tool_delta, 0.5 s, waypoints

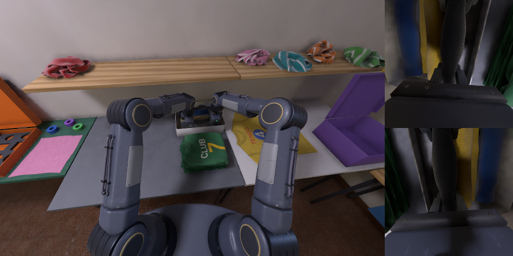R 112 590 586, -14 96 24, -12 -26 96, 30. L -13 591 571, 7 96 27, 12 26 -96, 30. Base. Head 0 48. Camera 654, 0 74 67, 100 0 0

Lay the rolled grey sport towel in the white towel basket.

R500500507502500500499 L499500508498500500499 B500500500 E501500
